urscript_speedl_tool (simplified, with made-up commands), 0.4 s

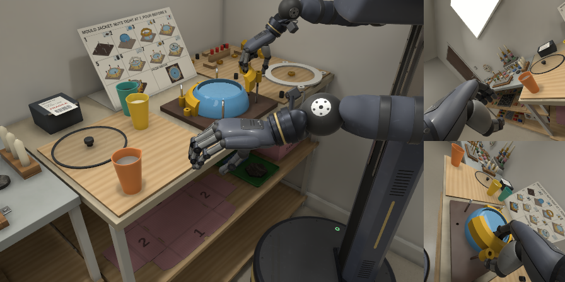R 143 456 1090, 1 100 1, -99 1 -11, 33, tips 15 18 124, 24 67 125, 7 66 125, -10 43 56, -22 42 51. L -4 403 519, -50 87 1, 87 50 -2, 44, tips 15 -18 124, 21 -76 125, 4 -77 125, -12 -77 121, -27 -78 109. Base. Camera 1396, 0 56 83, 100 1 0

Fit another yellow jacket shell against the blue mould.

right: speedl(in_tool([0.002, 0.002, 0.019, 0.00, 0.00, 0.00]), a=5)
right: rq_move(206)
right: set_thumb([0.000, 0.000, 0.000])
right: set_index([0.000, 0.000, 0.000])
right: set_middle([0.000, 0.000, 0.000])
right: set_ring([0.000, 0.000, 0.000])
right: set_little([0.000, 0.000, 0.000])
left: speedl(in_tool([0.000, 0.000, 0.000, 0.00, 0.00, 0.00]), a=5)
left: rq_move(139)
left: set_thumb([0.000, 0.000, 0.000])
left: set_index([0.000, 0.000, 0.000])
left: set_middle([0.000, 0.000, 0.000])
left: set_ring([0.000, 0.000, 0.000])
left: set_little([0.000, 0.000, 0.000])
set_base([0.000, 0.000, 0.000])
